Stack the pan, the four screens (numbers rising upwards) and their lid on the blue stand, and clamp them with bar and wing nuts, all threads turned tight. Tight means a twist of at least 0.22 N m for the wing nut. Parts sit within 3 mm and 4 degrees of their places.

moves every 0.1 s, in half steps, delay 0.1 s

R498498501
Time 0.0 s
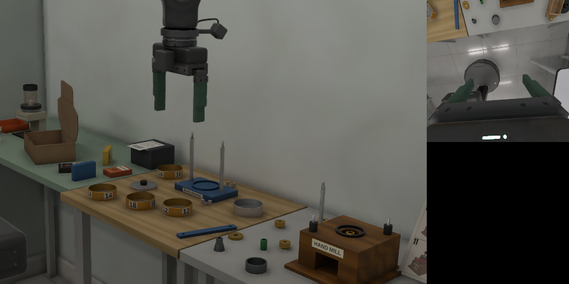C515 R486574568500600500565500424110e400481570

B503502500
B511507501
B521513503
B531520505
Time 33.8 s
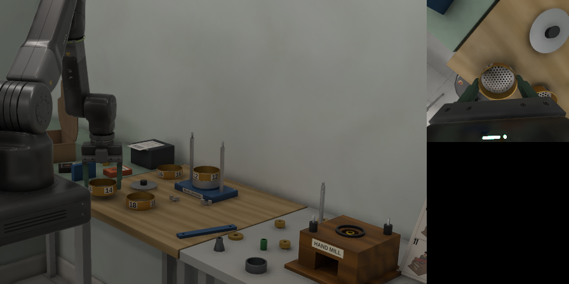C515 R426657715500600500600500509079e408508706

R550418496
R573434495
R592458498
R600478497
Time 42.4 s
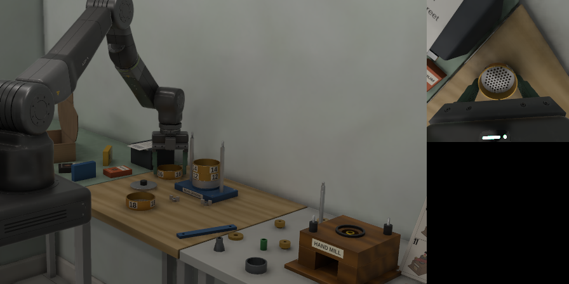C515 R469665768500600500600500509079e431536721

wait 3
R501482497
R501460497
R499430498
R499406498
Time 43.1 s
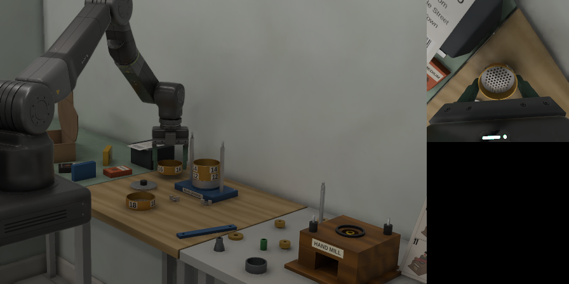C515 R469657768500600500600500509079e429531718

R499394498
R501394497
R502394492
R504396481
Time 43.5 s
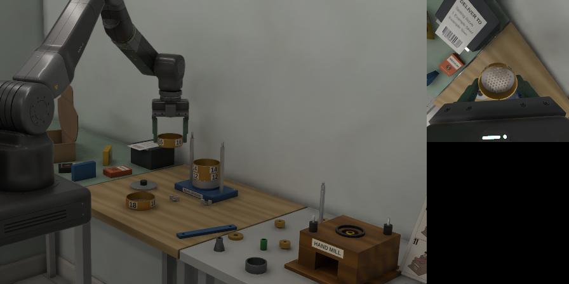C515 R469634768500600500600500509079e426517709

R508406461
R511420440
R516446418
R520472403
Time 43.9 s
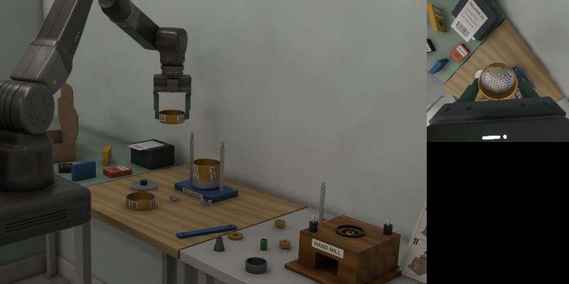C515 R472617755500600500600500509079e424504696

R523494397
R523510397
R528520400
R535524408
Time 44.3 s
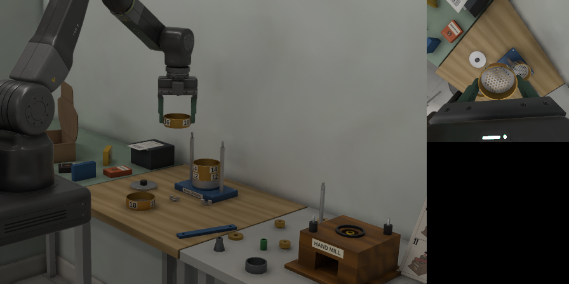C515 R478618733500600500600500509079e427498685

R555528433
R572534465
R576542507
R565546537
